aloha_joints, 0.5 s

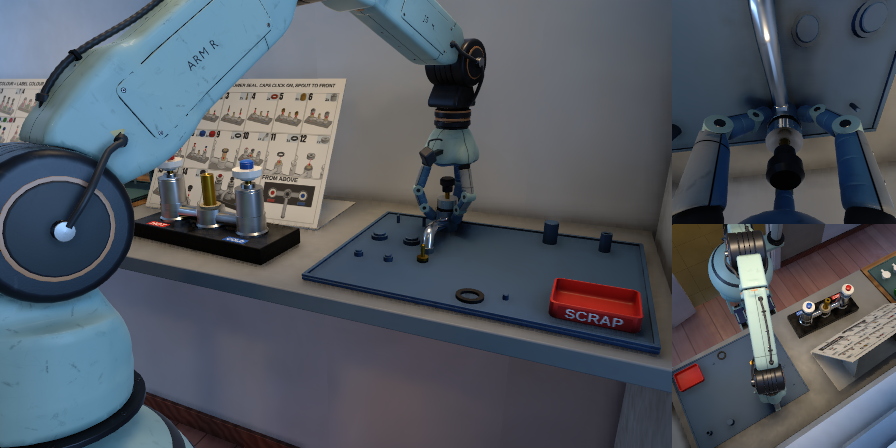R joints 17 37 69 4 63 -71, 567 -169 42, 0 0 -100, 60 80 0, 34, tips 0 -25 147, 22 12 147, -22 13 146. Torso joints 193. Base. Camera -257 -404 308, 83 46 -32, 48 -88 -2
[0.288, 0.649, 1.208, 0.062, 1.107, -1.240, 0.24, 0.000, -0.025, 0.147, 0.022, 0.012, 0.147, -0.022, 0.013, 0.146, 0.193, 0.000, 0.000, 0.000]

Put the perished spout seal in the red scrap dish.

[0.291, 0.606, 1.159, 0.060, 1.200, -1.237, 0.35, 0.000, -0.032, 0.146, 0.029, 0.017, 0.147, -0.028, 0.016, 0.147, 0.193, 0.000, 0.000, 0.000]
